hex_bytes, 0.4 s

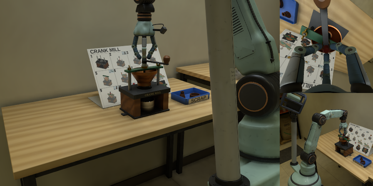R 17 181 1061, -1 100 0, -88 0 -48, 27, tips 0 -22 146, 18 10 146, -19 11 146. Base. Camera 431, 0 31 95, 100 1 0

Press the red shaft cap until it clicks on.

800800800800800800E8680082E8007C07DF8018427DB801800800800
